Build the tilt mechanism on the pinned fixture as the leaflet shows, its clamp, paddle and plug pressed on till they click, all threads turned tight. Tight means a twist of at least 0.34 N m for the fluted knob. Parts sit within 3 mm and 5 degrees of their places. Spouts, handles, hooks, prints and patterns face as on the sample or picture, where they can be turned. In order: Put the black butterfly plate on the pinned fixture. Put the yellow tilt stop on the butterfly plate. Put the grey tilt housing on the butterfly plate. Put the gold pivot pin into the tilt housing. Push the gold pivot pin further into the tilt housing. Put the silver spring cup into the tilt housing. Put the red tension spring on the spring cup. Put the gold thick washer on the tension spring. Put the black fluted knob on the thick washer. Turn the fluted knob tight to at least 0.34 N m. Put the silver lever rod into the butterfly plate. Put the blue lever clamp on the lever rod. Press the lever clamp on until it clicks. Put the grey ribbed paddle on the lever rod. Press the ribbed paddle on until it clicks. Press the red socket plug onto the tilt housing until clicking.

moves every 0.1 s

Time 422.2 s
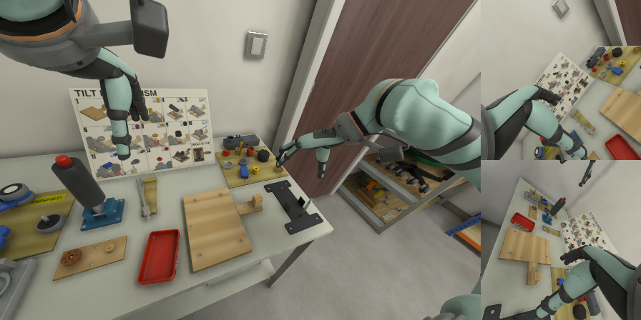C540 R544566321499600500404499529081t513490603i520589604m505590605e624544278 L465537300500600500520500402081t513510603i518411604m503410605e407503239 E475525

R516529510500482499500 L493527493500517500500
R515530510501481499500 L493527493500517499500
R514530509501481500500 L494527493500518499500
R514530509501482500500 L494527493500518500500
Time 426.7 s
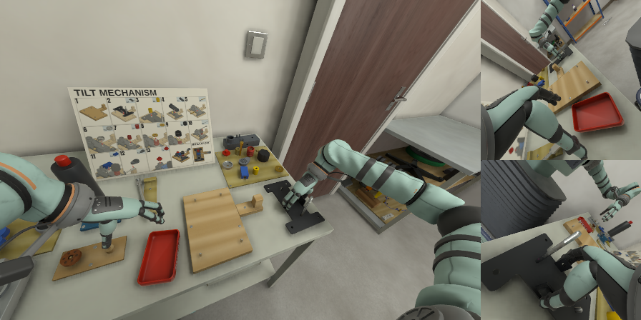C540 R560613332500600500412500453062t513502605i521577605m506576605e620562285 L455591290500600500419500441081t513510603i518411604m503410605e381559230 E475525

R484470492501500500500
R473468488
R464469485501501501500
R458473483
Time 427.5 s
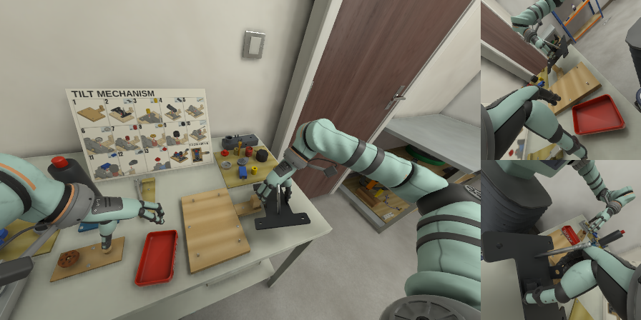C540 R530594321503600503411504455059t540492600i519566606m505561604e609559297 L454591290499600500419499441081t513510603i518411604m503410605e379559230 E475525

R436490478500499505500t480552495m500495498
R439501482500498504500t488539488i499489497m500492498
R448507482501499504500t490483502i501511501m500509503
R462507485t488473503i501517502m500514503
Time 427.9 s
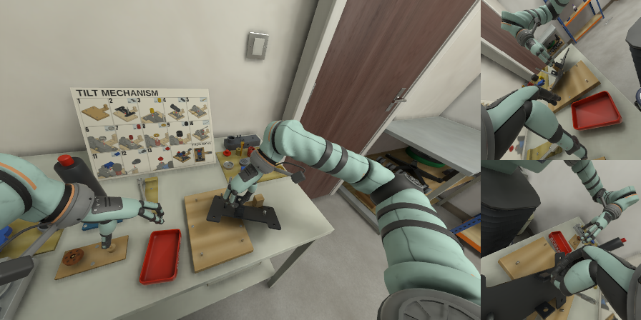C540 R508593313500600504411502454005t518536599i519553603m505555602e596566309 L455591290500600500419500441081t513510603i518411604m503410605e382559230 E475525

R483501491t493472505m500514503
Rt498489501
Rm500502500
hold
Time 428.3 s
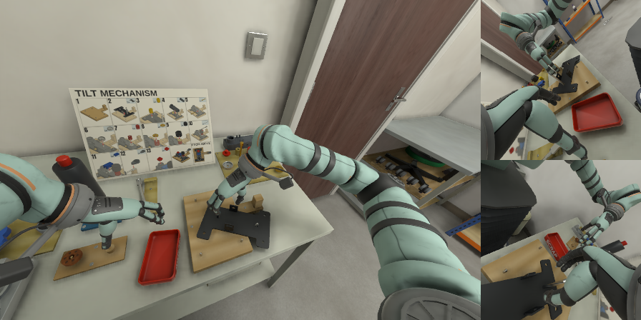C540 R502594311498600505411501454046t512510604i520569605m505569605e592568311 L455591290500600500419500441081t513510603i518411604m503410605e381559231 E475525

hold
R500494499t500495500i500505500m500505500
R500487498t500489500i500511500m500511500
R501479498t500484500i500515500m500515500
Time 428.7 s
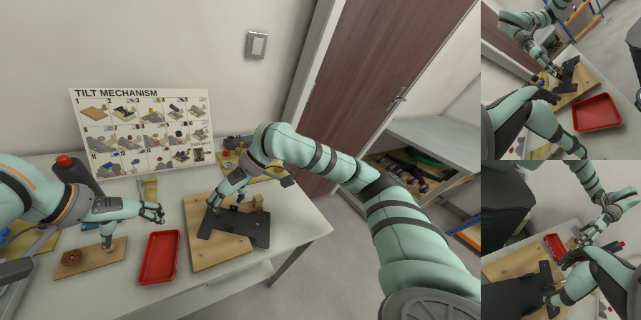C540 R502591311498600505411501454056t512505604i520574605m506574605e592567311 L455591290500600500419500441081t513510603i518411604m503410605e381559230 E475525

R501472499t500484499i500515499m500516500
R500473499
R500480499
R500488499
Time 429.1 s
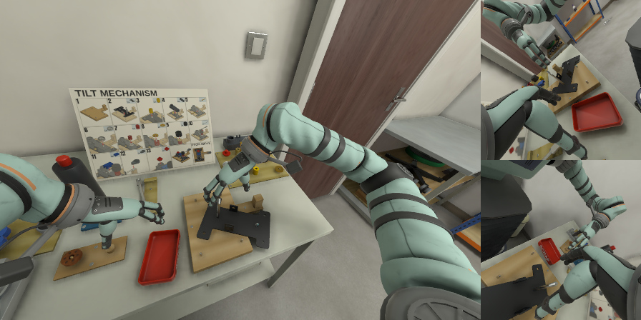C540 R503581311498600505411501454081t512490603i520589604m506589605e591560312 L455591290500600500419500441081t513510603i518411604m503410605e381559231 E475525

R500494499
hold
hold
hold
hold
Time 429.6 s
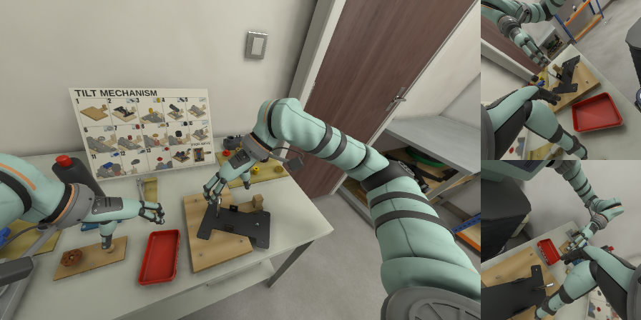C540 R503580311498600505411501454081t512490603i520589604m506590605e591560312 L455591290500600500419500441081t513510603i518411604m503410605e381559230 E475525

B494500500
B482501500
B471502501
B470502501
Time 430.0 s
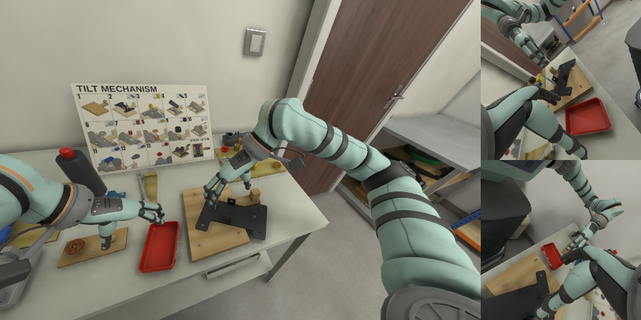C541 R503580310498600505411501454081t512490603i520589604m506590605e591559313 L456591289500600500419500441081t513510603i518411604m503410605e381558231 E475525

B480501500
hold
hold
hold
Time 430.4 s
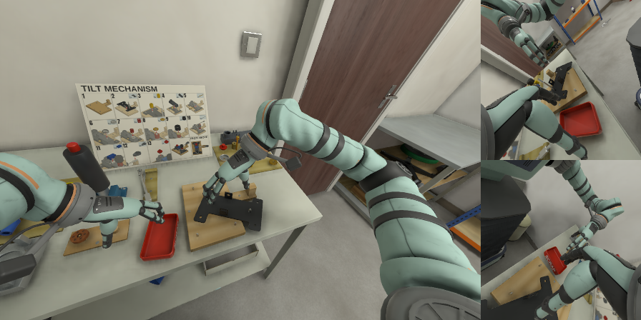C540 R502581312498600504411500454081t512490603i520589604m506590605e590560312 L455592291500600499419500441081t513510603i518411604m503410605e382559230 E475525

hold
hold
hold
hold
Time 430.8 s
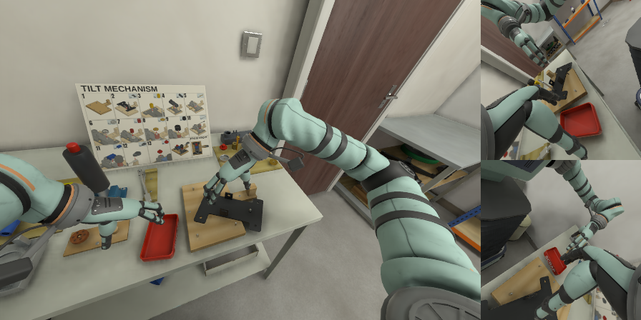C540 R503580311498600505411501454081t512490603i520589604m506590605e590560313 L455591290500600500419500441081t513510603i518411604m503410605e381559231 E475525

hold
hold
hold
R501495498500505500500
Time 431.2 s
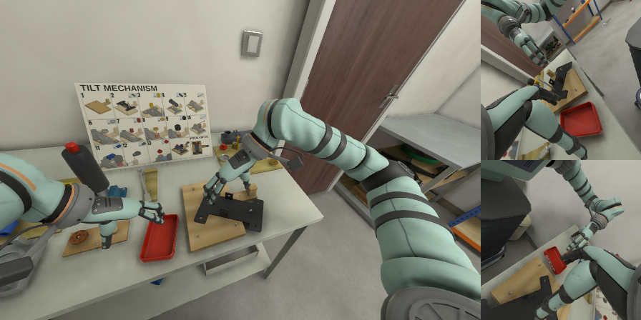C540 R503580311498600505411501455081t512490603i520589604m506590605e591560312 L455591290500600500419500441081t513510603i518411604m503410605e381559230 E475525

R501491498500510500500
R500489499500514500500
R499487501500517500500
R500487502500518500500
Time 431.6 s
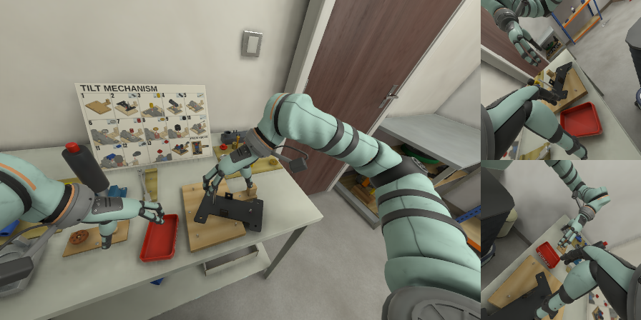C540 R502575312500600505403501477081t512490603i520589604m506590605e593555311 L455591290500600500419500441081t513510603i518411604m503410605e381559230 E475525

R500487504499518500500
R500490506499518500500
R500494508500518500500
R500499509500519500500
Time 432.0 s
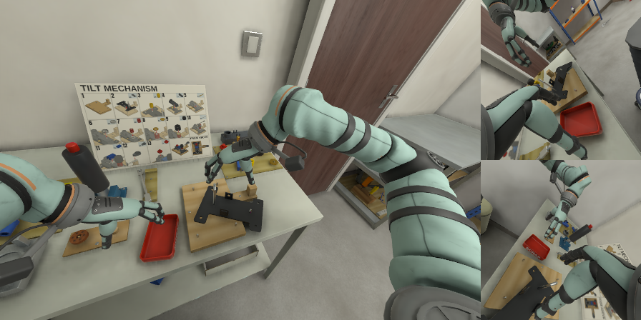C540 R502572315501600504400501505081t512490603i520589604m506590605e595550310 L455591290500600500419500441081t513510603i518411604m503410605e381559231 E475525

R500504509500519500500
R500507508500518501500
R500508507500518501500
R500509505500518500500
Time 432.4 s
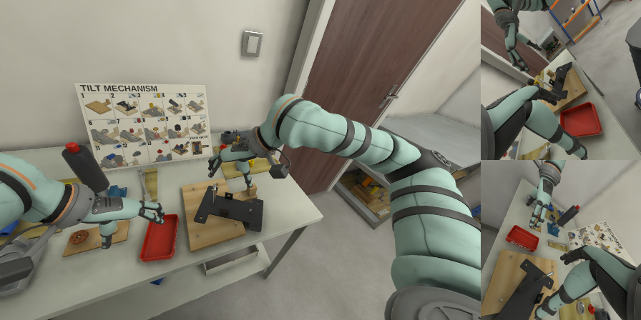C540 R502576319501600502406500533081t512490603i520589604m506590605e596548309 L455591290500600500419500441081t513510603i518411604m503410605e381559230 E475525

R500510504500518500500
R500510504500518500500
R500510504500518500500
R500510503500519500500
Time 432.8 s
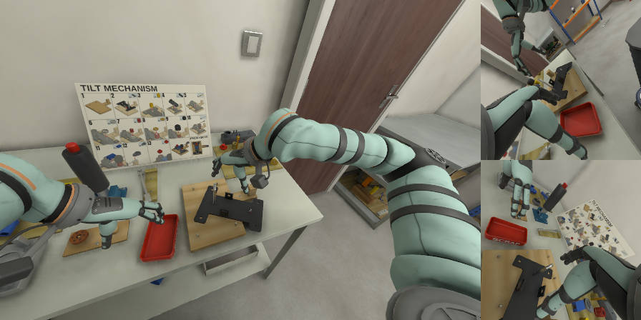C540 R502582321502600502419501558081t512490603i520589604m506590605e595548310 L455591290500600500419500441081t513510603i518411604m503410605e381559231 E475525

R500510502500519500500
R500511502500518501500
R500511502500518501500
R500511501500519500500
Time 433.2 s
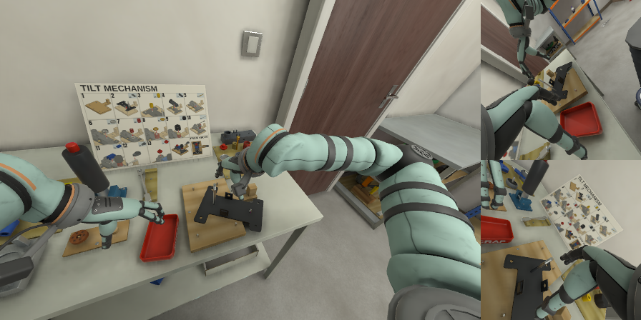C540 R502587323501600501439500579081t512490603i520589604m506590605e591549312 L455591290500600500419500441081t513510603i518411604m503410605e381559231 E475525

R500511501500519500500
R500511501500518500500
R500510500500518500500
R500511500500519501500
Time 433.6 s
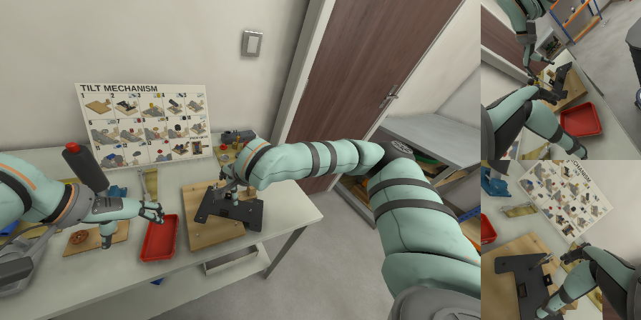C540 R502593323501600500464500593081t512490603i520589604m506590605e585550315 L455591290500600500419500441081t513510603i518411604m503410605e381559230 E475525

R500511500500519501500
R500511500500518500500
R500511500500518500500
R500509500500517501500
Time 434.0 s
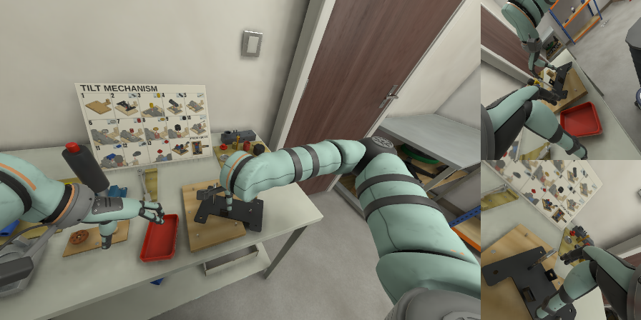C540 R502598324501600500491500600081t512490603i520589604m506590605e578550318 L455591290500600500419500441081t513510603i518411604m503410605e381559230 E475525

R500508499500514501500
R500507499500512500500
R501505499500510500500
R501502498500506500500
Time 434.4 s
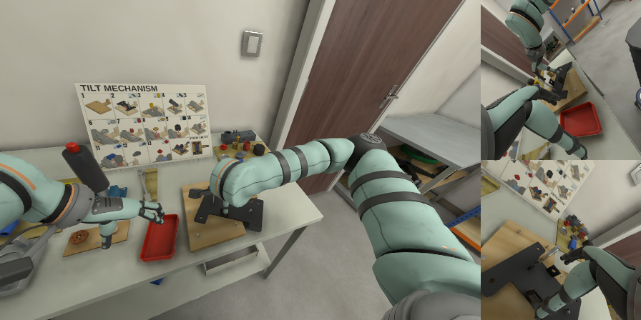C540 R502602324500600500508500600081t512490603i520589604m506590605e573549319 L455591290500600500419500441081t513510603i518411604m503410605e381559230 E475525

hold
R500498499
hold
R500500499t500502501i500498501m500497500
R501507499t500508501i500492501m500492500
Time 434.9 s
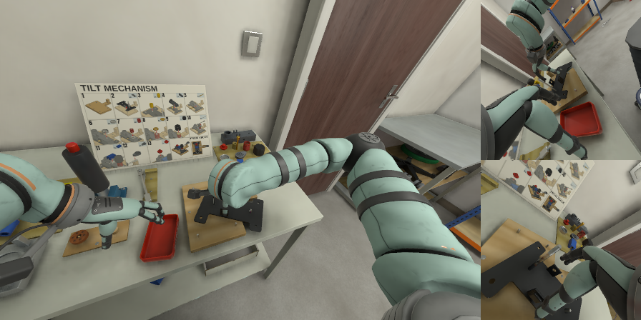C540 R502603324500600500509500600081t512490604i520588605m506588605e572549319 L455591290500600500419500441081t513510603i518411604m503410605e381559230 E475525

R501514500t500511501i500488501m500488500
R500518500t500511501i500488500m500488500e497519500
R500517499t500509500i500490499m500488500e498519500
R501513498t501504501i500499500m500498500
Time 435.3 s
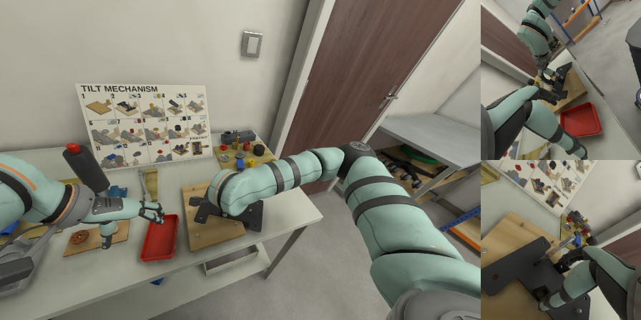C540 R502610325500600500509500600065t512499605i520577605m506576605e572555320 L455591290500600500419500441081t513510603i518411604m503410605e381559231 E475525

R501511498t501519501i500492501m500493499
R501507499500500499500t502535500i499483501m499485498
Rt502541497i499480500m499482497
R501504499500500500500t502541495i499477498m499480496
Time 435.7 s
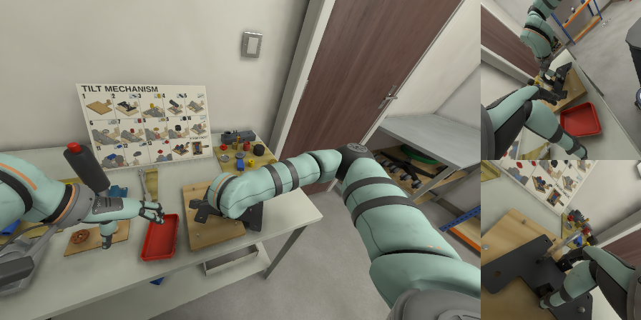C540 R502611325501600500509500600063t513501606i520577606m505576605e571556320 L455591291500600500419500441081t513510603i518411604m503410605e381559231 E475525

Rt502540493m500479496
R501504500
Rt502540494
hold
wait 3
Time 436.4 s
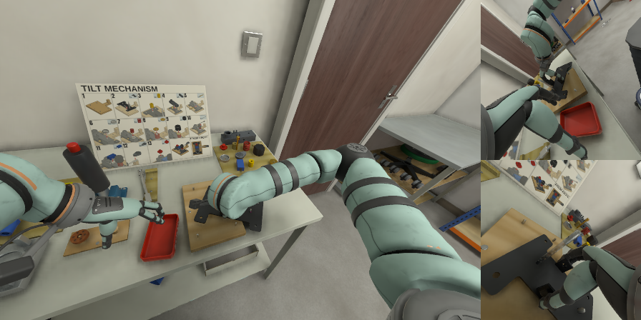C540 R502611325500600501509499600062t513501605i520576605m506575605e571556320 L455591290500600500419500441081t513510603i518411604m503410605e381559231 E475525

R501498499
R501492499
R500483499
R499473498
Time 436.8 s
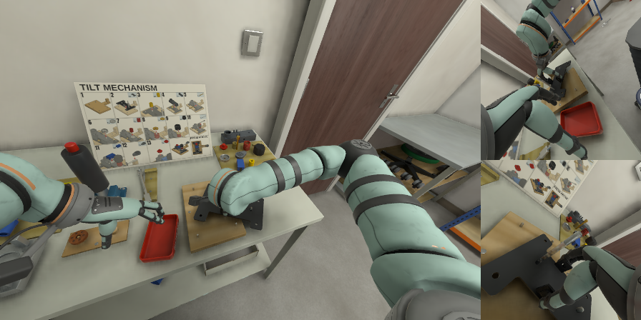C540 R502607324500600500509500600062t512501605i520576605m506575605e572553319 L456591290500600500419500441081t513510603i518411604m503410605e381559230 E475525

R496465496
R492461495500498500500
R493471496500491499500
R496485498500485499500
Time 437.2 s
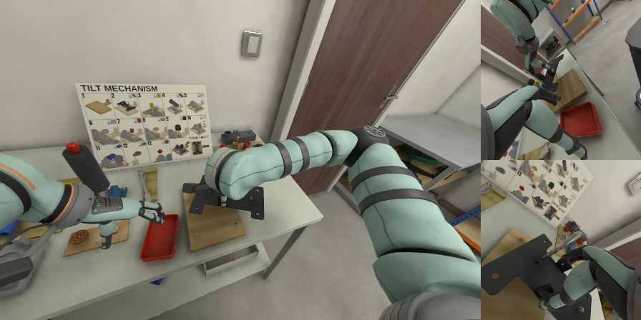C540 R500594323501600500500500600062t512501605i520576605m506575605e571545319 L456591290500600500419500441081t513510603i518411604m503410605e382559231 E475525

R497492499500482500500
R498493499500482500500e513518498
R498494498500482500500e511517497
R497494497500482500500e511512497
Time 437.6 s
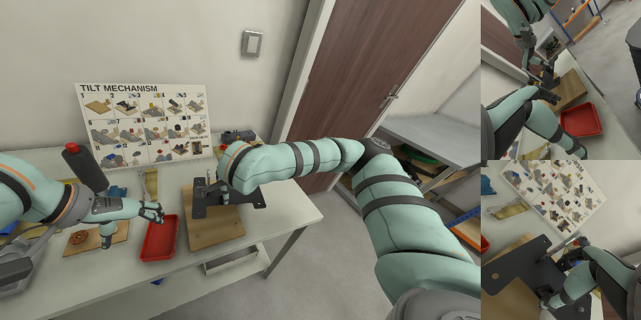C540 R498592323501600500472500596062t512501605i520576605m506575605e576550318 L455591290500600500419500441081t513510603i518411604m503410605e381559230 E475525

R496493497501482500500e510510497
R496494497501482500500e509510497
R496495497500482500500e508509497
R496496498500482499500
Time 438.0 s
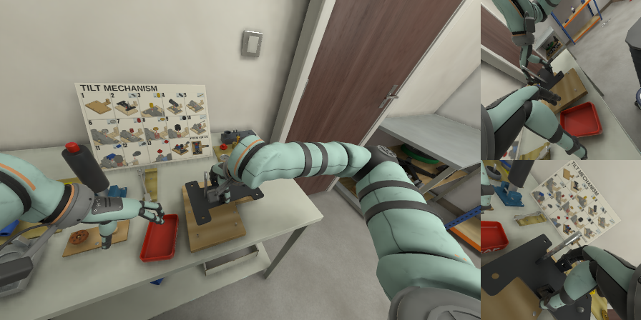C540 R496591322501600501446500584062t512501605i520576605m506575605e581554317 L455591290500600500419500441081t513510603i518411604m503410605e381559230 E475525

R495496498501482499500
R495497497501482500500
R495498497500482500500
R495499497500482500500
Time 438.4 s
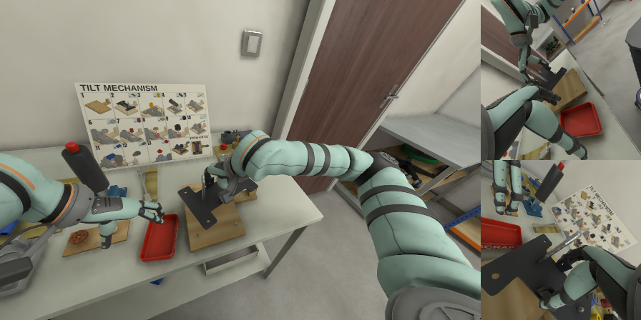C540 R494591321502600502425500566062t512501605i520576605m506575605e584557316 L455591290500600500419500441081t513510603i518411604m503410605e381559230 E475525

R496501497501482500500
R497502497501482500500
R498502497500482500500
R498502498500482500500
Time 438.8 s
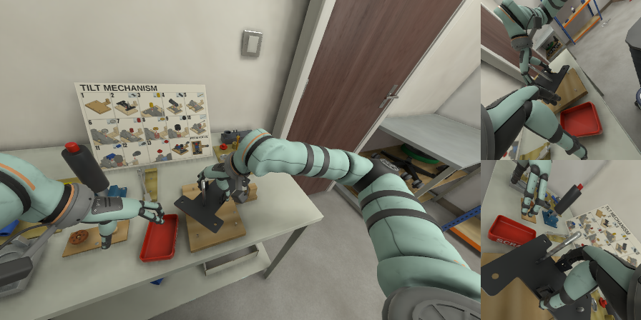C540 R493593320501600502410500543062t512501605i520576605m506575605e586561314 L455591290500600500419500441081t513510603i518411604m503410605e381559230 E475525

R498503498501482500500
R498503498501481500500
R499503499501482500500t504540494i498478498m499481497
R499503499501482500500
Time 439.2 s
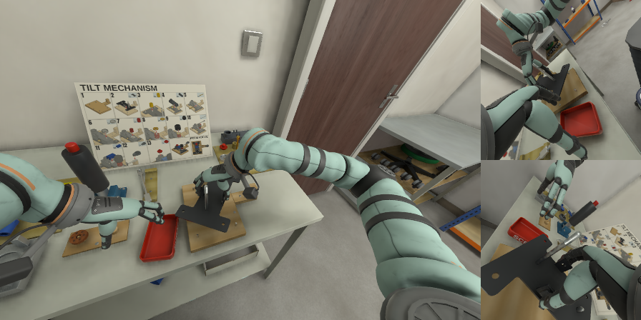C540 R492595320500600504401499516062t513501605i520576605m506575605e587565314 L455591290500600500419500441081t513510603i518411604m503410605e381559230 E475525

R499503498501482499500
R499503498501482500500
R500503498500482500500
R500503499500482500500
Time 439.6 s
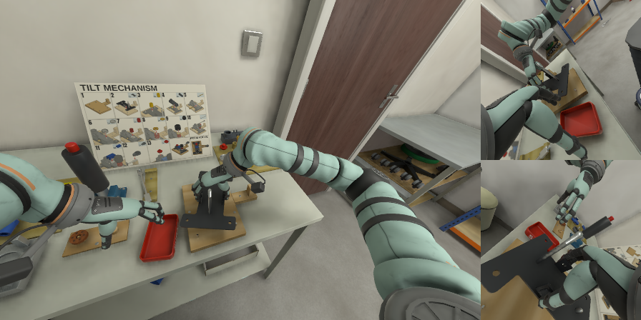C540 R491598320499600504401500487062t514501605i520576605m506575605e585568314 L455591290500600500419500441081t513510603i518411604m503410605e381559230 E475525

R500502499501482500500
R500503498501483500500
R500503499501484500500
R500503499501485500500t501540494
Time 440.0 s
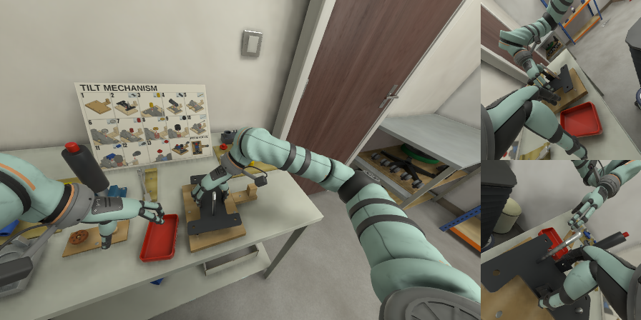C540 R491600320498600504408500462062t514501605i520576605m506575605e583571314 L456591290500600500419500441081t513510603i518411604m503410605e381559230 E475525

R500506499501491500500
R500510499
R501506498
R501500498500500500500
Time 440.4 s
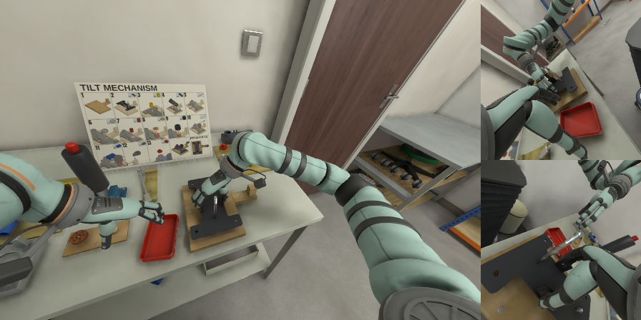C540 R491604320498600504410500457062t513501605i520576605m506575605e582574314 L456591290500600500419500441081t513510603i518411604m503410605e381559230 E475525

hold
R500497499
hold
R501500499500499500500
R501503499499499500500
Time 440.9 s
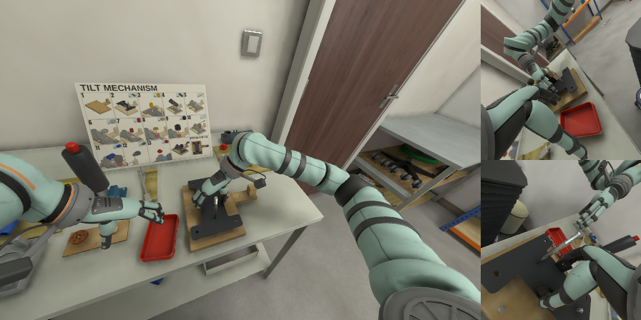C540 R491605320498600504410500456062t513501605i520576605m506575605e582574314 L455591290500600500419500441081t513510603i518411604m503410605e381559230 E475525

R501504499t500540494m500480496
R501504499
R501504498
R500504498
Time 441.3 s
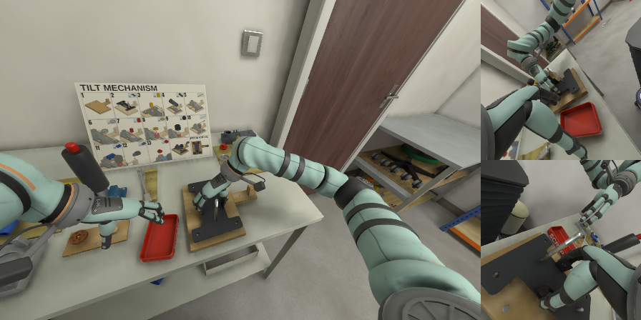C540 R492608320498600503410499456062t512501605i520576605m506575605e582576313 L456591290500600500419500441081t513510603i518411604m503410605e381559230 E475525

R500505499
R500506499
R500503499
R500499499500499501500
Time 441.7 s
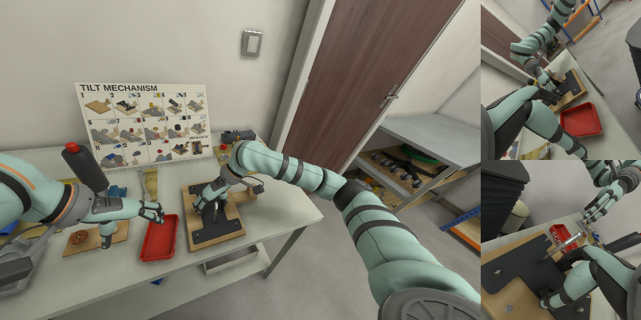C540 R491611320497600503410499456062t513501605i520576605m506575605e582578313 L455591290500600500419500441081t513510603i518411604m503410605e381559230 E475525

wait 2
R500499499t501530498i499483500m499485498
Rt500510501i500494501m500495500
Rt500499500i500501500m500501500
Rt500499500i500501500m500501500
Rt500499500i500502500m500502500
Rt500499501i500502500m500502500
Rm500502500
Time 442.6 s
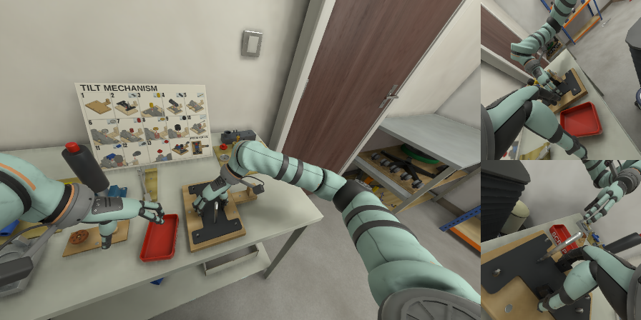C540 R491611320497600503410499456069t513497605i520579606m506578605e582578313 L455591290500600500419500441081t513510603i518411604m503410605e381559230 E475525

hold
hold
hold
R500497499
R500491499t500503501
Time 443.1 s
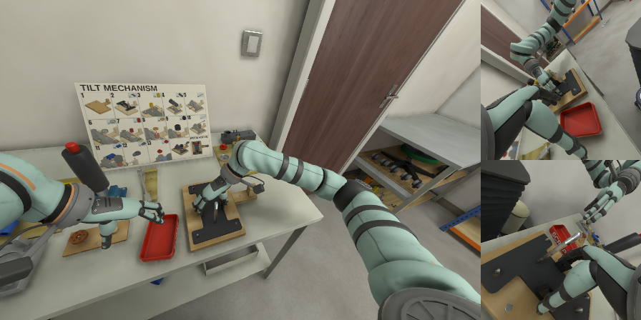C540 R492610320497600503410499456071t513495605i520580605m506579605e582578313 L455591290500600500419500441081t513510603i518411604m503410605e381559230 E475525

R500484499500501500500t500504501
R501478501500503500500t500502500
R504476505500506500500e501490502
R509481514500511499500t500499499i500502500m500503500
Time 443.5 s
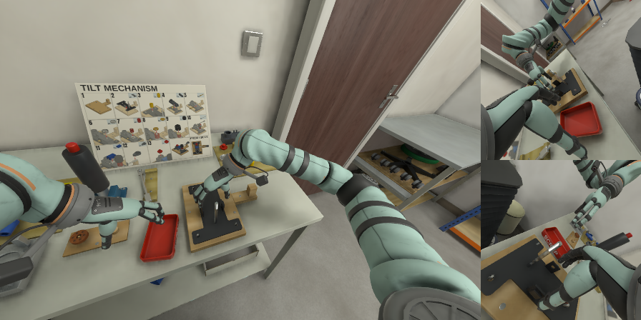C540 R493601322497600503407499462068t513498605i520580605m506579605e583573314 L455591290500600500419500441081t513510603i518411604m503410605e381559230 E475525

R513487523500516500500
R515492528499518500500
R516495528499518500500m499501500
R516496527500518500500t500499500
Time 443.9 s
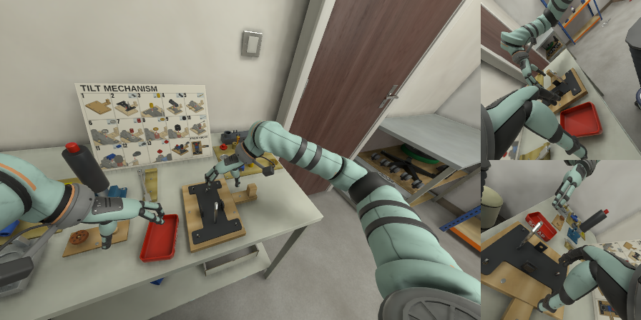C540 R499599335498600502401499489072t513497605i520582605m506582605e588569312 L455591290500600500419500441081t513510603i518411604m503410605e381559230 E475525

R516497527500518499500
R516498528500518499500
R515499528500518500500
R515499527500518500500
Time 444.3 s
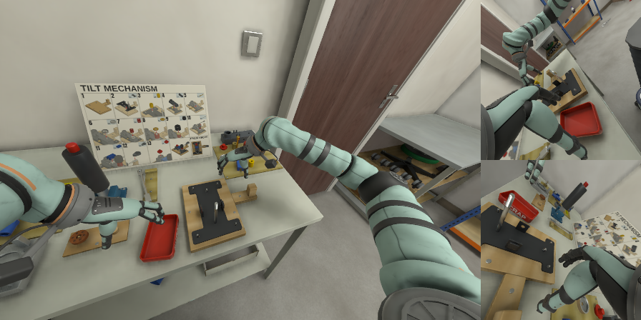C540 R506599348500600501401499517073t513496605i520582605m505582605e592567310 L455591290500600500419500441081t513510603i518411604m503410605e381559230 E475525

R516500527500518500500
R516500528500518500500
R515501528500518500500
R515502527500518499500
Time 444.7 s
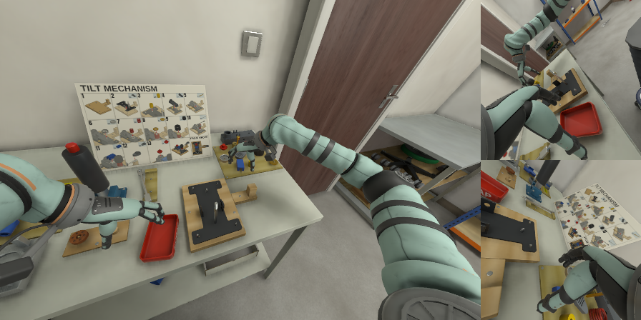C540 R513600361500600500410500544073t513496605i520582605m505582605e594565310 L455591290500600500419500441081t513510603i518411604m503410605e381559230 E475525

R515502527500518499500
R515503527501518500500
R515504527501518500500
R515506526500518500500
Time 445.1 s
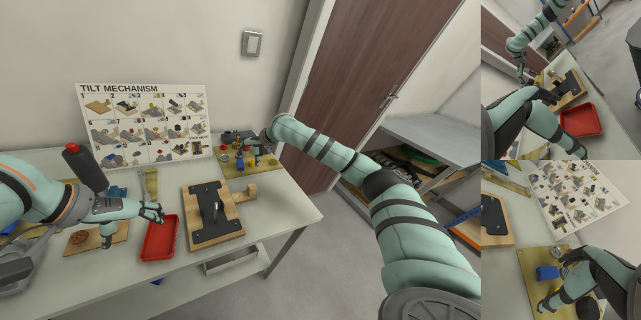C540 R520602373500600500426500567073t513496605i520582605m505582605e593565310 L455591290500600500419500441081t513510603i518411604m503410605e381559230 E475525

R514508524500517500500
R510509519500514500500
R506509512501511500500
R503506505501506500500
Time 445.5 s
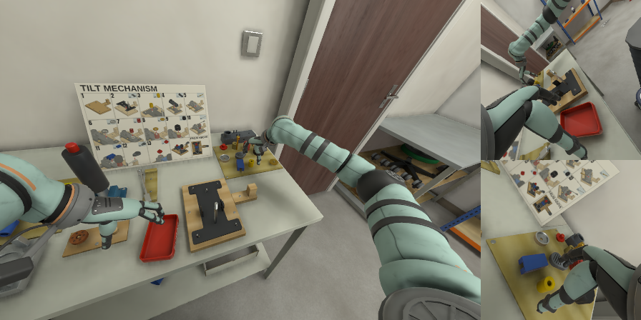C540 R524607381500600500440500580073t513496605i520582605m505582605e591566311 L455591290500600500419500441081t513510603i518411604m503410605e381559230 E475525

hold
hold
hold
R500500498t500505500i500495500m500495500
R500503497t500510500i500489500m500489500
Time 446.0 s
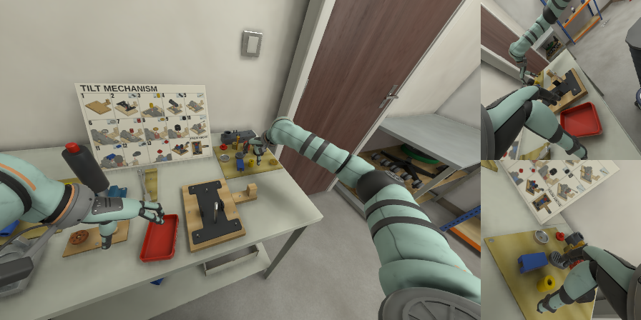C540 R525607381500600500441500580070t513498605i520580606m505581605e591567311 L455591290500600500419500441081t513510603i518411604m503410605e381559230 E475525

R500503497500501499500t500511500i500489500m500488500
R500503497t500510500i500489500m500488500
R500503498t500510500i500489500m500488500
R500503498t500509500i500488500m500488500
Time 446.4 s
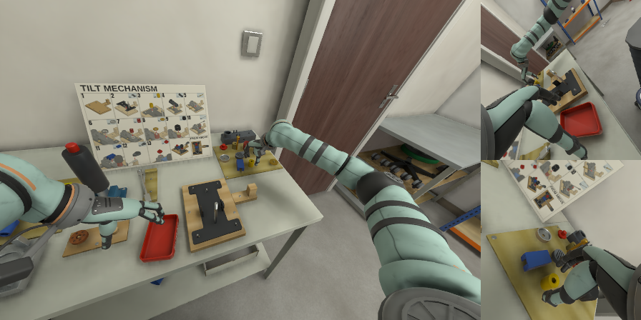C540 R525610381501600500441501581043t513510605i520566606m505565606e592568311 L455591290500600500419500441081t513510603i518411604m503410605e381559230 E475525

R500503498t500509500i500487500m500487500
R500503498t500510500i500494500m500494500
R500503499i500496500
R500502499501500500500t500505499i499495499m500496499
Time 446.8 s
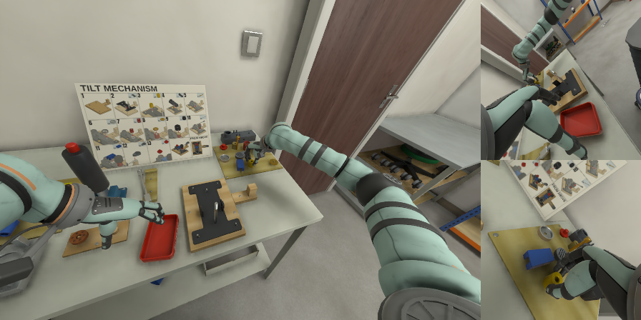C540 R525612380501600500441501581021t513521605i520555606m505555606e592569311 L455591290500600500419500441081t513510603i518411604m503410605e381559230 E475525

R500501499t501508498i499492499m500493498
R500501499t501512496i499491498m500491497
R500501499i499494498
R500501498t501513496i499493498m500492498
